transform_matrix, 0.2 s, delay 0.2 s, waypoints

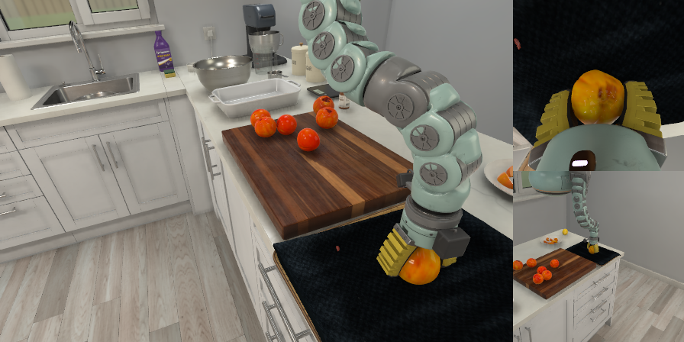R 226 215 40, 0 -1 -100, -98 18 0, 63. Camera 548 439 433, -25 -81 -53, -94 33 -8
matrix: -0.184 -0.983 0.002 0.226 -0.983 0.184 -0.005 0.215 0.005 -0.003 -1.000 0.040; gripper: 0.063

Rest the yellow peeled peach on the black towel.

matrix: -0.183 -0.983 0.002 0.226 -0.983 0.183 -0.003 0.215 0.003 -0.002 -1.000 0.034; gripper: 0.053
